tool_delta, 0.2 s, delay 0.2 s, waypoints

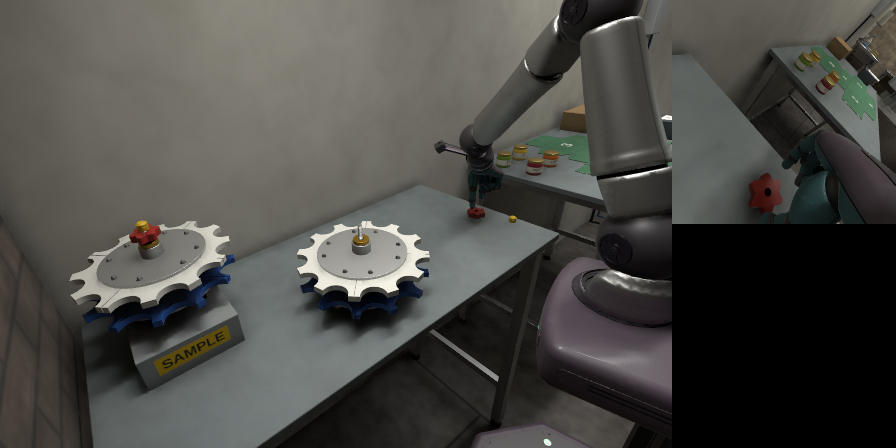R 372 466 934, -1 100 0, 63 1 78, 36, tips 15 12 125, 15 81 125, 6 44 75, -10 40 66, -22 39 60. Base. Camera 1374, -4 48 88, 100 8 0

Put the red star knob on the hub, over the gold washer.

R499502500500500499499t500500500i500500500m500500500r500500500l501500498 B500501500
